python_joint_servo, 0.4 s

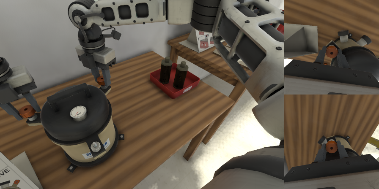R joints 102 23 -105 79 -77 83 -69, 511 -102 201, 0 0 -100, -84 -54 0, 34. L joints 102 31 -102 90 100 -84 68, 481 126 199, 0 0 -100, 18 -98 0, 35. Torso joints 372. Base. Camera 111 -39 508, 62 -34 -70, -48 -88 0
right.servo_j([1.785, 0.401, -1.825, 1.380, -1.347, 1.445, -1.197])
right.gripper.move(0.034)
left.servo_j([1.775, 0.534, -1.787, 1.571, 1.746, -1.465, 1.190])
left.gripper.move(0.035)
torso.move(0.372)
base.move(0.000, 0.000, 0.000)

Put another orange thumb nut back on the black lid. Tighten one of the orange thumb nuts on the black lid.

right.servo_j([1.832, 0.386, -1.903, 1.378, -1.287, 1.401, -0.232])
right.gripper.move(0.000)
left.servo_j([1.740, 0.539, -1.734, 1.566, 1.715, -1.505, 0.212])
left.gripper.move(0.000)
torso.move(0.371)
